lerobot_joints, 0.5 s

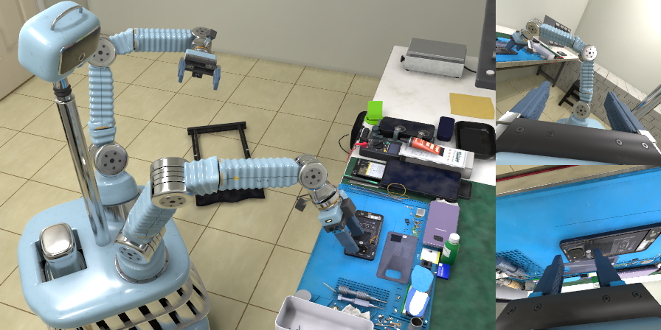R joints 44 10 29 83 -44 55 36, 532 -546 35, 40 -39 -83, 69 72 -1, 51. L joints 6 4 15 97 63 99 98, 353 52 220, -38 -92 -8, -89 34 29, 94. Torso joints 244. Camera -70 -1319 1040, 30 72 -63, 91 -40 -3
{"right_j1.pos": 44.2, "right_j2.pos": 9.6, "right_j3.pos": 28.5, "right_j4.pos": 82.7, "right_j5.pos": -43.5, "right_j6.pos": 54.6, "right_j7.pos": 36.1, "right_grip.pos": 55, "left_j1.pos": 6.0, "left_j2.pos": 4.5, "left_j3.pos": 15.2, "left_j4.pos": 97.3, "left_j5.pos": 63.0, "left_j6.pos": 98.7, "left_j7.pos": 98.3, "left_grip.pos": 100, "t1.pos": 243.7}

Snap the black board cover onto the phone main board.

{"right_j1.pos": 44.8, "right_j2.pos": 18.1, "right_j3.pos": 32.8, "right_j4.pos": 68.7, "right_j5.pos": -43.5, "right_j6.pos": 66.4, "right_j7.pos": 30.9, "right_grip.pos": 48, "left_j1.pos": 6.0, "left_j2.pos": 4.5, "left_j3.pos": 15.3, "left_j4.pos": 97.2, "left_j5.pos": 63.0, "left_j6.pos": 98.8, "left_j7.pos": 98.5, "left_grip.pos": 100, "t1.pos": 242.9}
